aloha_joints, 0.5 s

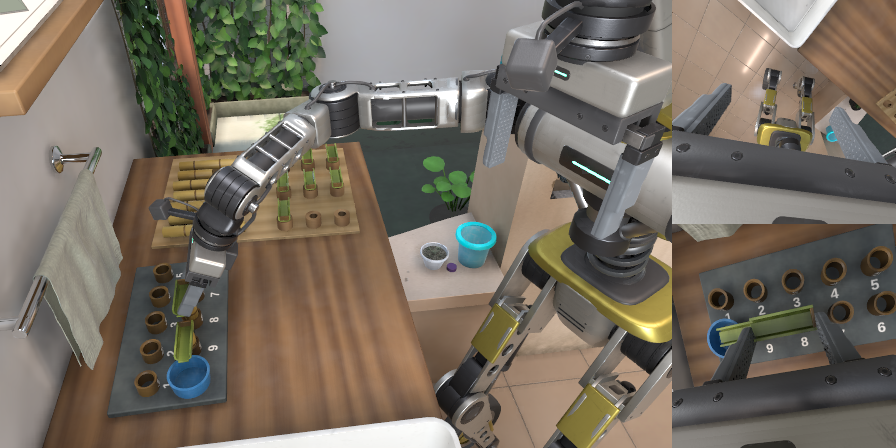R joints 83 41 -83 73 -119 75 58, 631 -308 116, 43 -18 -89, -40 -92 -1, 67. L joints 159 12 -133 68 -24 105 -143, 389 109 480, 0 0 -100, 0 -100 0, 110. Torso joints 392. Base. Camera 737 333 748, -40 -66 -64, -85 53 -2
[2.782, 0.206, -2.318, 1.180, -0.414, 1.832, -2.489, 1.00, 1.448, 0.716, -1.449, 1.268, -2.073, 1.308, 1.014, 0.61, 0.392, 0.000, 0.000, 0.000]

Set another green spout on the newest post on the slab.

[2.781, 0.206, -2.318, 1.178, -0.414, 1.832, -2.489, 1.00, 1.415, 0.711, -1.458, 1.257, -2.090, 1.271, 1.024, 0.49, 0.392, 0.000, 0.000, 0.000]
